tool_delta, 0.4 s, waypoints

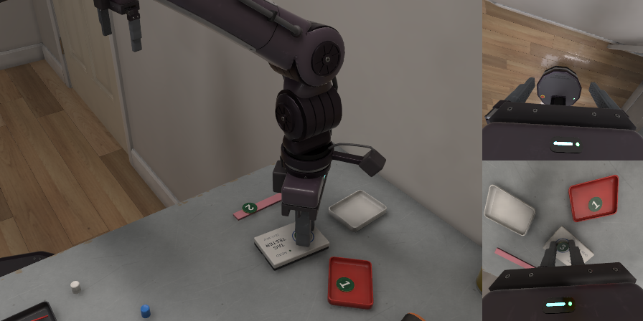R 93 546 556, 5 100 -1, -28 0 -96, 24. L -272 477 1102, 0 100 0, 69 0 -72, 110. Camera 575, 0 60 80, 100 0 0

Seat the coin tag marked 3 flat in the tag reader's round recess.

R498501502500500500506 L500500500
